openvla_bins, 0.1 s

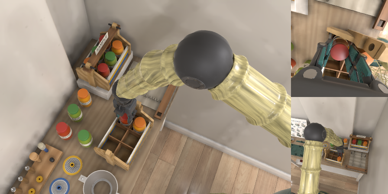R -87 75 1192, -4 43 90, 88 44 -18, 45. Camera 2003, 4 -43 -90

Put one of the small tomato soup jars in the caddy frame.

128 128 128 128 128 128 132
